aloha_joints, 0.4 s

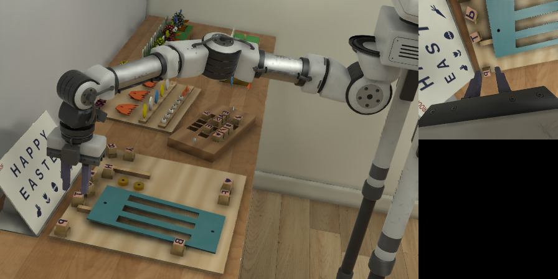R joints -5 97 -100 51 -78 87 146, 831 334 912, 0 0 -100, -100 2 0, 30. Torso joints 633. Base. Camera 481 1396 1661, 7 -88 -48, -98 -15 13
[-0.080, 1.688, -1.747, 0.887, -1.370, 1.512, 2.541, 0.27, 0.633, 0.000, 0.000, 0.000]

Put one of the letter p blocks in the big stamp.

[-0.073, 1.691, -1.745, 0.897, -1.369, 1.512, 2.544, 0.27, 0.633, 0.015, 0.034, 0.000]
